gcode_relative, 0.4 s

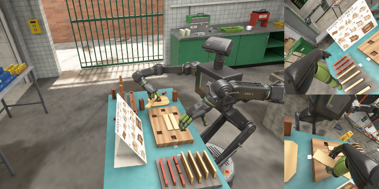R 434 -187 139, -6 8 -100, -63 77 10, 31, tips 15 23 124, 24 68 126, 7 69 125, -10 43 56, -22 42 51. L 481 381 314, 0 1 -100, -94 34 0, 96, tips 15 12 123, 21 -106 124, 4 -106 125, -13 -107 122, -28 -104 102. Base. Camera 938 972 903, -29 -82 -49, -93 36 -6

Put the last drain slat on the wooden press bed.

T1 G91 G1 X9.5 Y99.0 Z-24.7 A1.5 B0.7 C21.8 S16.0
T2 G91 G1 X0.0 Y0.9 Z-0.3
